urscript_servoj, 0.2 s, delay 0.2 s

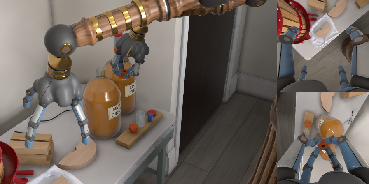R joints -59 -47 56 115 22 -74 75, 433 -542 334, 26 -22 -94, 43 -85 31, 28, tips 0 -23 177, 23 0 178, 0 25 177, -24 0 177. L joints -78 65 104 92 -51 -73 34, 644 -92 418, 17 -17 -97, -55 -84 5, 195, tips 0 110 179, 110 0 179, 0 -110 179, -110 0 179. Torso joints 530. Camera 456 842 1084, -5 -85 -52, -100 5 1
servoj([-1.0310, -0.8121, 0.9858, 2.0122, 0.3757, -1.2863, 1.3038]) # right
rq_move(219) # right
set_thumb([0.000, -0.023, 0.177]) # right
set_index([0.023, 0.000, 0.178]) # right
set_middle([0.000, 0.025, 0.177]) # right
set_ring([-0.024, 0.000, 0.177]) # right
servoj([-1.3590, 1.1422, 1.8096, 1.6115, -0.8927, -1.2708, 0.5880]) # left
rq_move(0) # left
set_thumb([0.000, 0.110, 0.179]) # left
set_index([0.110, 0.000, 0.179]) # left
set_middle([0.000, -0.110, 0.179]) # left
set_ring([-0.110, 0.000, 0.179]) # left
set_torso([0.530])

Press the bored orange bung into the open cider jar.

servoj([-1.3604, -0.8531, 1.3687, 1.8149, 0.7415, -1.4848, 1.0769]) # right
rq_move(238) # right
set_thumb([0.000, 0.003, 0.161]) # right
set_index([-0.015, 0.000, 0.151]) # right
set_middle([0.000, -0.012, 0.152]) # right
set_ring([0.012, -0.002, 0.151]) # right
servoj([-1.3600, 1.1422, 1.8103, 1.6141, -0.8915, -1.2716, 0.5864]) # left
